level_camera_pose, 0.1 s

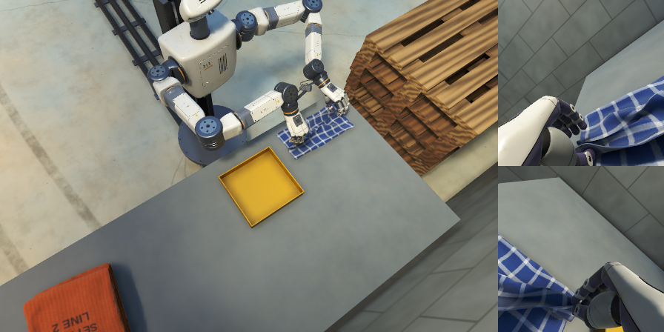R 223 1114 628, -1 100 1, 57 1 -82, 0, tips 14 41 125, 22 53 126, 3 52 125, -12 47 122, -27 49 110. L 425 1176 795, 34 87 -35, -62 49 62, 31, tips 15 -24 124, 21 -70 125, 4 -70 125, -12 -71 122, -27 -72 109. Base. Camera 2006, 2 91 40, 100 -2 0
R556778407499600501557501418000t500500500i500500500m500500500r500500500l500500500 L606794449534587465438549562031t500500500i500500500m500500500r500500500l500500500 B500500500

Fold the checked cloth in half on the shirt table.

Rt503519493i498487495m501495498 L606794449534587465438549562023t500496500i500504500m500504500r500505500l500505500
